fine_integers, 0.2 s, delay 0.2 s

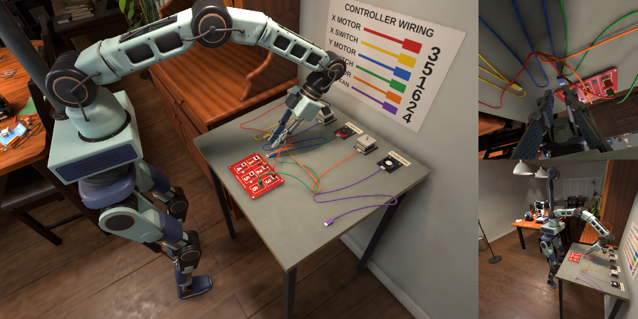R 508 -123 879, -60 6 -80, -9 -100 0, 21. Base. Camera 227 -716 1507, 16 66 -73, 92 -36 -12
50814,-12314,87865,-29452,1389,9893,2118,0,0,0

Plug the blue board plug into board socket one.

50804,-13288,87251,-29456,1411,9901,2118,5,-14,0
